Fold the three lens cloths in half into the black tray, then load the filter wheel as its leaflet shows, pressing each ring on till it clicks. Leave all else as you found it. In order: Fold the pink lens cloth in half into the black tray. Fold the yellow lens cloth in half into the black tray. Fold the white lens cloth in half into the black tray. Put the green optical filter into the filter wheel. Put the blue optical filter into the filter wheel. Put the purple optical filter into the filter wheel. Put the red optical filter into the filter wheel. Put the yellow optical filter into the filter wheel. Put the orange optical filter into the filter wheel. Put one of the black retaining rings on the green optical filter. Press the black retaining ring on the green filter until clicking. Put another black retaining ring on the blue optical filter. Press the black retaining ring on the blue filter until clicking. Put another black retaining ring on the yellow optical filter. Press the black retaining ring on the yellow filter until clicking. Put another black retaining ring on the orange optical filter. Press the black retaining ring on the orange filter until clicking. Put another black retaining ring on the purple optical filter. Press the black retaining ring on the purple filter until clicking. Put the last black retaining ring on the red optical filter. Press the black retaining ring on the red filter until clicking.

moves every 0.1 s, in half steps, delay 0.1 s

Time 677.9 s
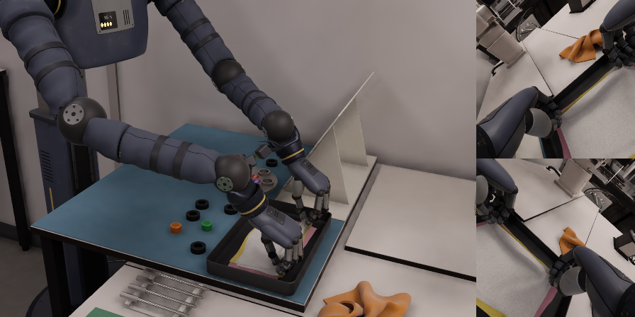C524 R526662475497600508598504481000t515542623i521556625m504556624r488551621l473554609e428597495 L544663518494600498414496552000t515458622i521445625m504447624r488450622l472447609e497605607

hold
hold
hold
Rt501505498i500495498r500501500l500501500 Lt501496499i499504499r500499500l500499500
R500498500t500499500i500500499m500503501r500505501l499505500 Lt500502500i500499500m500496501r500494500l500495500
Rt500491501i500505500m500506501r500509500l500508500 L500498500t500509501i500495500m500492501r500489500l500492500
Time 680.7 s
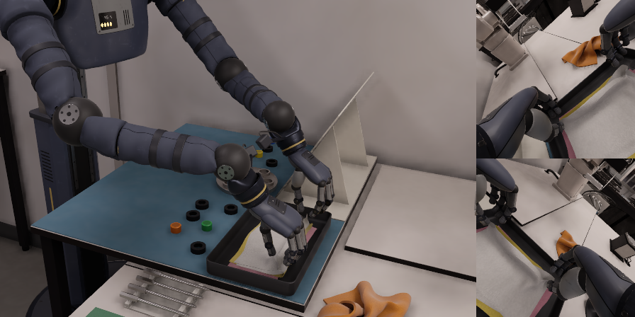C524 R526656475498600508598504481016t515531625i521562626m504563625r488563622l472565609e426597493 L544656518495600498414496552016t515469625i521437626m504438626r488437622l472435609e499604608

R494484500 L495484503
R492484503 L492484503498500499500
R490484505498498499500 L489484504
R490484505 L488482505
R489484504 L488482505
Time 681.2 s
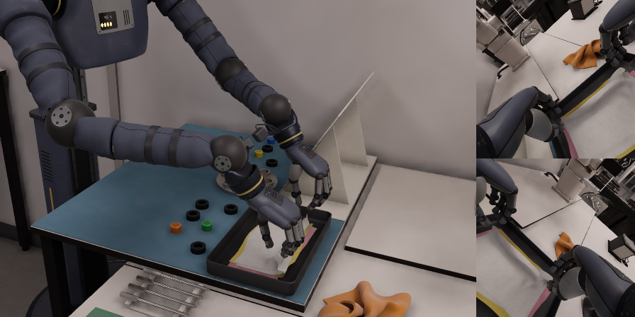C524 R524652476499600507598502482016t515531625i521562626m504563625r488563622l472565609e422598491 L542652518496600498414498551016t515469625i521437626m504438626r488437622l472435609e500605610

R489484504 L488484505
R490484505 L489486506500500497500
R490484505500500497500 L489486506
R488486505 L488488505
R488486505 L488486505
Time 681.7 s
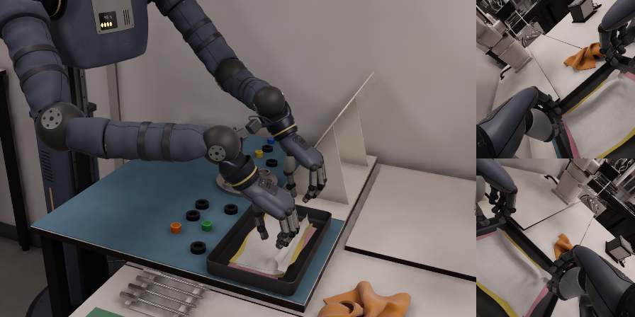C524 R521648477500600507598501482016t515531625i521562626m504563625r488563622l472565609e418599489 L539648520497600497414499552016t515469625i521437626m504438626r488437622l472435609e499606612

R489486504 L489486504
R490488505 L489488504
R490490505 L489490504
R490492505 L489490506
R490492505 L490490505
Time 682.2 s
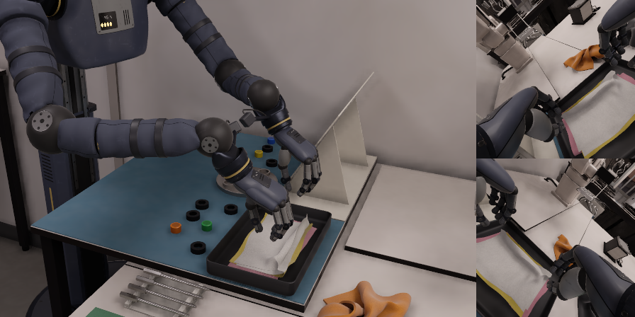C524 R519644478501600507598501482016t515531625i521562626m504563625r488563622l472565609e415599488 L536645521497600497414499551016t515469625i521437626m504438626r488437622l472435609e499607614

R489492504e487498491 L490492505498500499500
R492492503498500499500e489496491 L492494503
R493494502 L492496503
R495494503 L493494502
R493496502 L493496502
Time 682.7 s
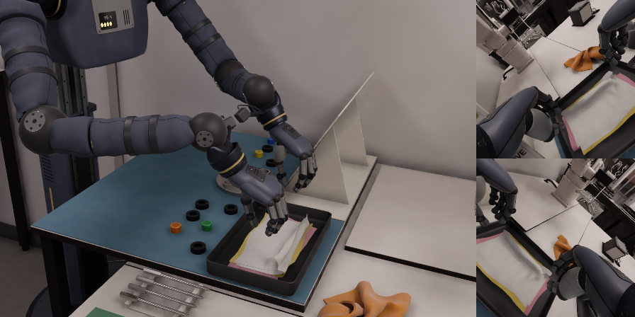C524 R516643479501600507598500481016t515531625i521562626m504563625r488563622l472565609e412599486 L534643522498600497414500552016t515469625i521437626m504438626r488437622l472435609e499608615

R495496503 L495496503
R495496503 L495496503
R496496502 L496496502
R496498502 L496496502
hold
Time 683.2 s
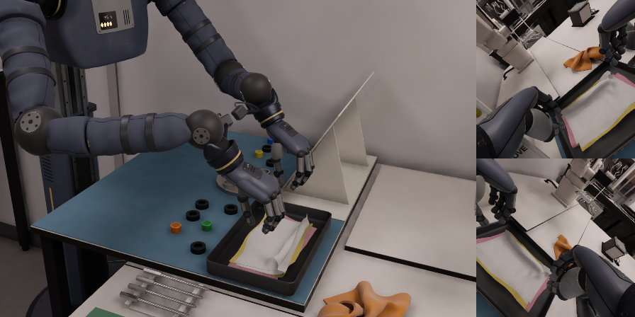C524 R515642480501600507598500481016t515531625i521562626m504563625r488563622l472565609e411599486 L533642523498600497414500552016t515469625i521437626m504438626r488437622l472435609e498608616

hold
R500498500
hold
L498500499
L498504499
L497506497500498497500
L496508499
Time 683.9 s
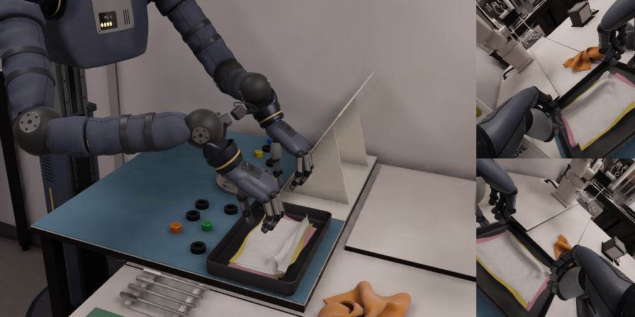C524 R515641480501600507598500482016t515531625i521562626m504563625r488563622l472565609e411599486 L532642522499600497414500551016t515469625i521437626m504438626r488437622l472435609e498608615

L496510499
L497512497498498499500
L495514496498498496500
L495516496498498496500e499502502
L495518496498498496500
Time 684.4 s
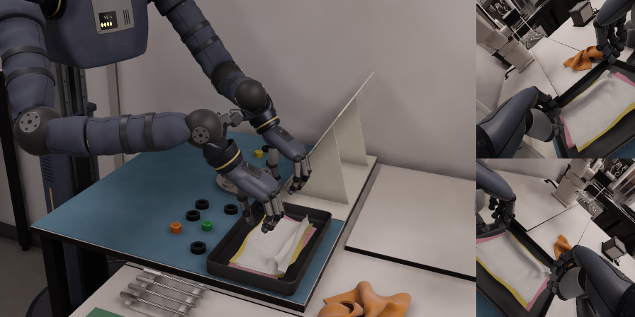C524 R515641480501600507598500481016t515531625i521562626m504563625r488563622l472565609e411599486 L531646521501600496413503550016t515469625i521437626m504438626r488437622l472435609e497609615

L497520495498498496500
L494524495497498495500
L494524495497498495500
L495526496497498495500
L498530496498496496500
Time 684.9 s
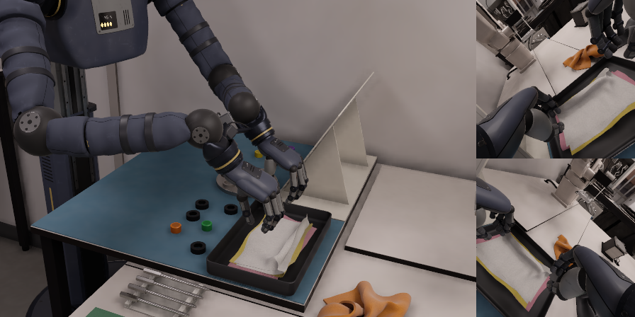C524 R515641480501600507598500482016t515531625i521562626m504563625r488563622l472565609e411599486 L530652520506600494413508548016t515469625i521437626m504438626r488437622l472435609e494611615

L501532496498496499500
L505532494500496500500
L507530492500496500500
L509524492500496500500
L515516492
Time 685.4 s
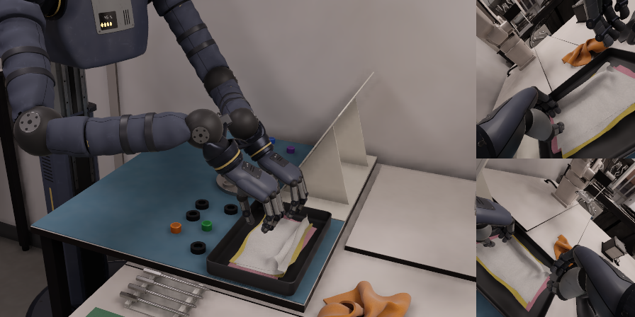C524 R515641480501600507598500481016t515531625i521562626m504563625r488563622l472565609e411599486 L532660518506600494411509545016t515469625i521437626m504438626r488437622l472435609e491612612

L521512492
L524508491
L521506492
L518504492
L517502493
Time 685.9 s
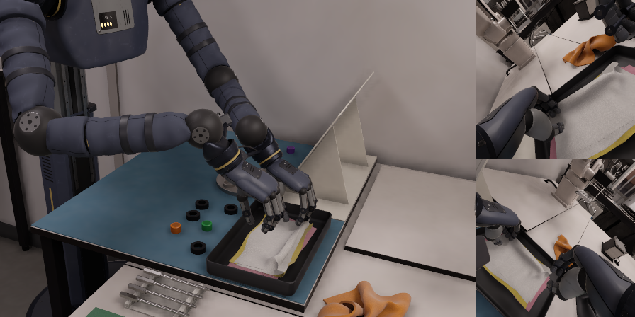C524 R515642480501600507598500482016t515531625i521562626m504563625r488563622l472565609e411599486 L537662516506600494411508544016t515469625i521437626m504438626r488437622l472435609e493610609

L515500495
L511502496
L508502497
L508500497
L508498497
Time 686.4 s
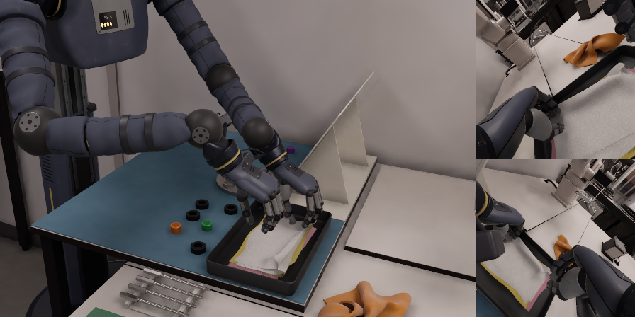C524 R515641480501600507598500482016t515531625i521562626m504563625r488563622l472565609e411599486 L540663515506600494411509544016t515469625i521437626m504438626r488437622l472435609e493608607

hold
hold
L500500500
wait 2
L500494500
L499486502
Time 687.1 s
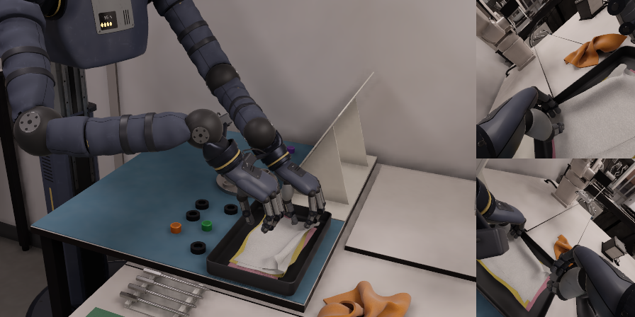C524 R515642480501600507598500482016t515531625i521562626m504563625r488563622l472565609e411599486 L541662514507600494411509544016t515469625i521437626m504438626r488437622l472435609e494608606

L499480502500500503500
L496476502502500504500
L488470505502500504500
L478470510502500504500e508500515
L470478513503500505500
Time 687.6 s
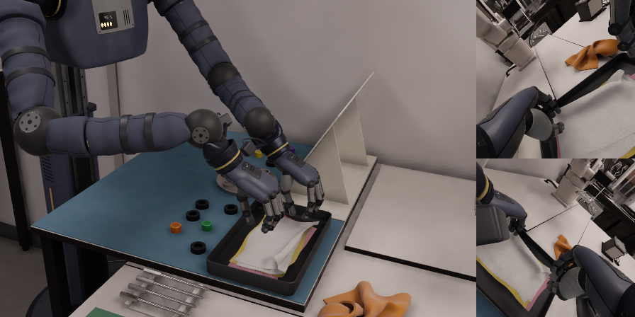C524 R515642479501600507598500482016t515531625i521562626m504563625r488563622l472565609e411599486 L538656516504600495411506544016t515469625i521437626m504438626r488437622l472435609e495608608

L468488515503500505500
L468498512502500507500
L475502510
L479506508502500504500
L486506507
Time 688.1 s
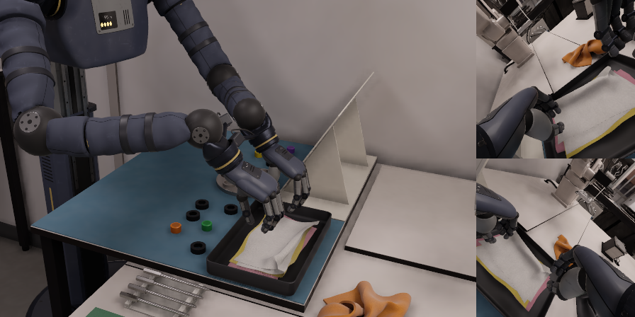C524 R515642480501600507598500482016t515531625i521562626m504563625r488563622l472565609e411599486 L531655519499600496410501544016t515469625i521437626m504438626r488437622l472435609e494610612

L492504503
hold
hold
hold
L500500500502500501500
L501502498
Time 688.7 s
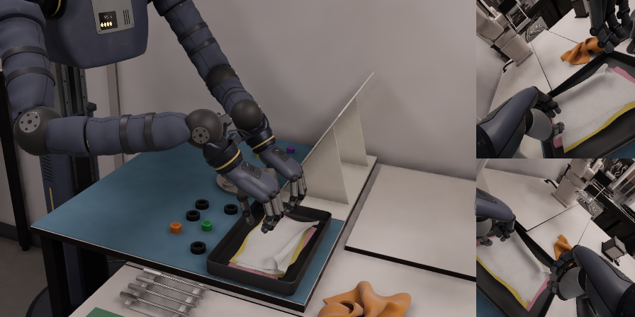C524 R515641480501600507598500482016t515531625i521562626m504563625r488563622l472565609e411599486 L530655519498600497410500544016t515469625i521437626m504438626r488437622l472435609e493610612

L501504498502500504500
L500504500502500504500
L500504500503500505500
L500508500502500507500
L501512498502500507500
